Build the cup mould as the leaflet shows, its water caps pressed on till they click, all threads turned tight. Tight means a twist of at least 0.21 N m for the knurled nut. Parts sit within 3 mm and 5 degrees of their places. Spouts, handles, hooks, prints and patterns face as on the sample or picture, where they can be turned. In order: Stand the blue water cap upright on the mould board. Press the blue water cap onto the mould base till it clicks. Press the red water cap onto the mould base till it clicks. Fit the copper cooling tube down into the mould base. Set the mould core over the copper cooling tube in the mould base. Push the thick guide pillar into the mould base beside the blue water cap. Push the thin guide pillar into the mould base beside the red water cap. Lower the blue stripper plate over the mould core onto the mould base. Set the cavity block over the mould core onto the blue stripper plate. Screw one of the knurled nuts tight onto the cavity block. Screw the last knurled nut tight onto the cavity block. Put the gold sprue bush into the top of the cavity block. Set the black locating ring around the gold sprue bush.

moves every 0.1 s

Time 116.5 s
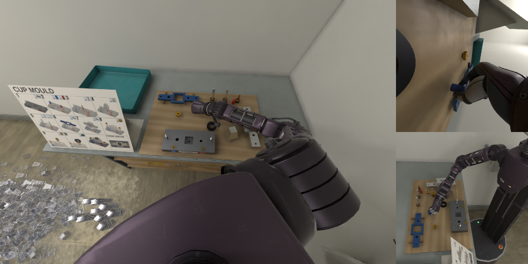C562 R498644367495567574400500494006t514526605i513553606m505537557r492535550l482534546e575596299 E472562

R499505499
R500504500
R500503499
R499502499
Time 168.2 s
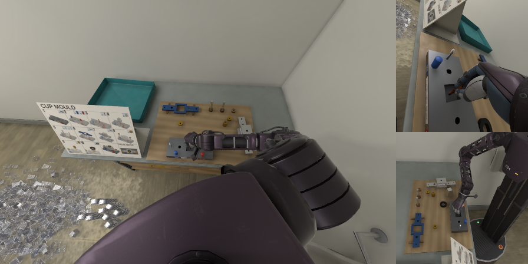C562 R489660317497600498428499570000t513533604i520545605m505541605r492534551l482534546e572600295 E472562

Rt501505499
Ri499496499m500498499r500501499l500500499
hold
hold
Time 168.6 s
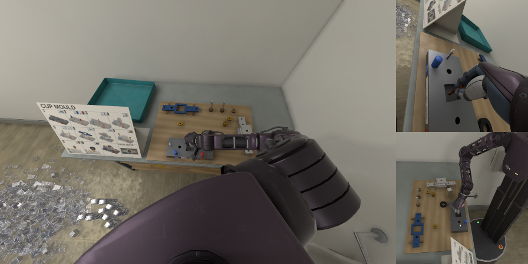C562 R489660317497600498428499570000t513534604i521545606m505540605r492535550l482534545e572600295 E472562

Rt500503499i499498499m500500499
R499500499t500497500i500503500m500507501r500500502l501500501
Rt500490501i500510500m500515501r499500503l501498503
Rt500488501i500511500m500516501r500499505l500499505
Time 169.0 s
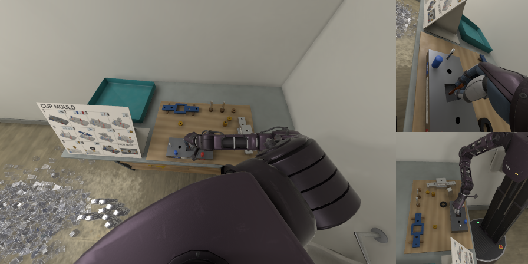C562 R489660317497600498428499570009t513529605i521552606m505549605r492535552l482533547e572600295 E472562

Rt500490500i499510499m500515500r500498503
Ri499507499m500510500r500499503
Ri499502500m500503500
Rm500499500
R499498500i500498500
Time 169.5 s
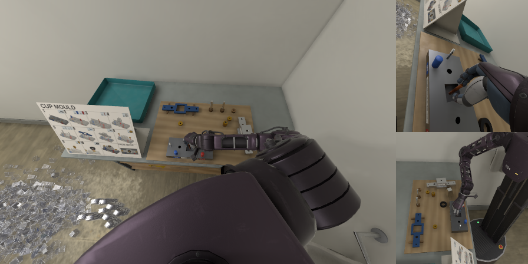C562 R489660317497600498428499570025t513521604i520559606m505559605r492534556l482533550e572601295 E472562

R499495500
R500491500
R500487500
R499487500
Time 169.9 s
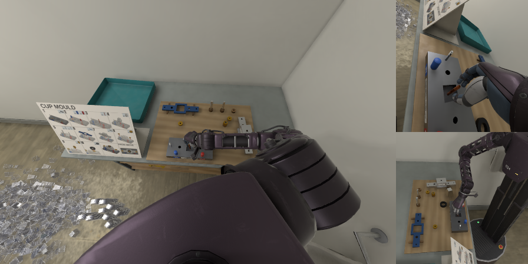C562 R489657317497600498428499570024t513521604i520557605m505558605r492534556l482533550e573599296 E472562

R499489499
R499493499
hold
hold
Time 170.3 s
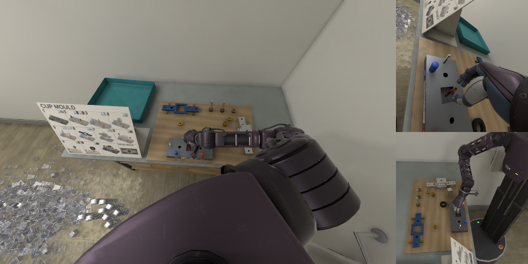C562 R489654317497600498428499570024t513521604i520557605m505558605r492534556l482533550e574598296 E472562

hold
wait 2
R495500503
R490501507
R488502509
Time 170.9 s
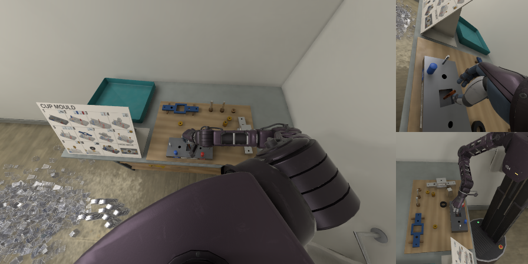C562 R487654319497600498428499570024t513521604i520557605m505558605r492534556l482533550e572599297 E472562

R488503508
R493505505
R497507501
R501505499
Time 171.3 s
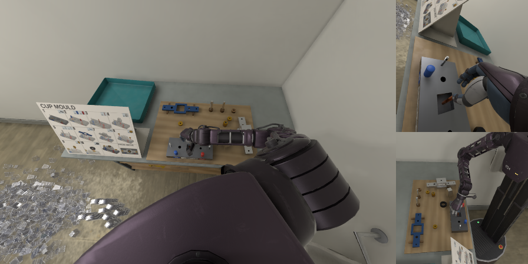C562 R485656321497600498428499570023t513522604i520557605m505558605r492534556l482533550e569601298 E472562

R502503498
R502504499
R501506499
R500507500t499498501
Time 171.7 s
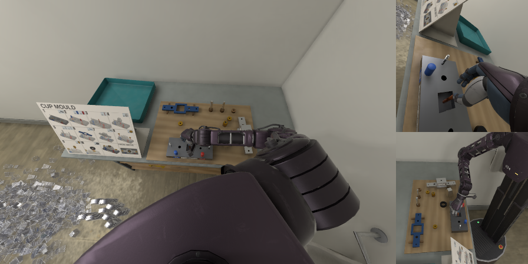C562 R485657321497600498428499570022t513523604i520557605m505558605r492534556l482533550e569601297 E472562

R500508499
R500509499t499496501
R500510499t500494502
R500510500t500493502
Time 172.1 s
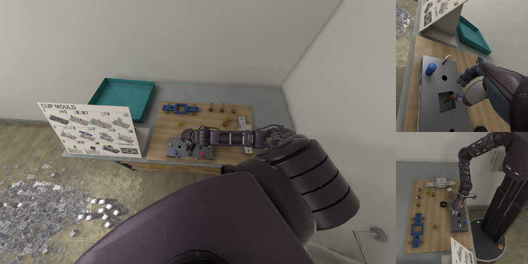C561 R485658321496600499428498570019t512526603i520557605m505558605r492534556l482533550e569601298 E472562

Rt500491502
hold
Rt501490503
Rt501489503
R501508500t501489503
R501507500t501488502
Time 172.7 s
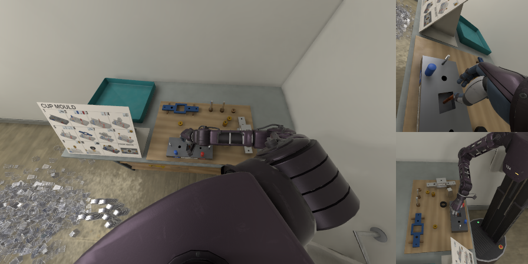C561 R485658321497600498428499570021t512524604i520557605m505558605r492534556l482533550e569601298 E472562

R500503500t501489502
R500499499e503496503
R501495498500500501500t500496501e504494503
R503491497e506494502
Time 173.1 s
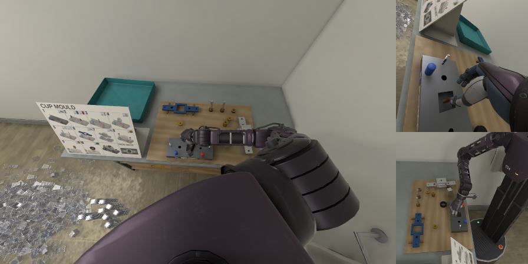C562 R486657320497600498428499570032t513513606i520557605m505558605r492534556l482533550e570600298 E472562

R504491495t500505499
R506492493t500507498
R505495493t499507498
hold
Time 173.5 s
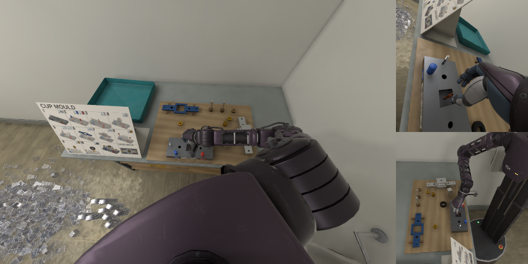C562 R488654318496600498428499570026t513519605i520557605m505558605r492534556l482533550e573598298 E472562

hold
R499500500t500501500
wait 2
R497502501
R495503503
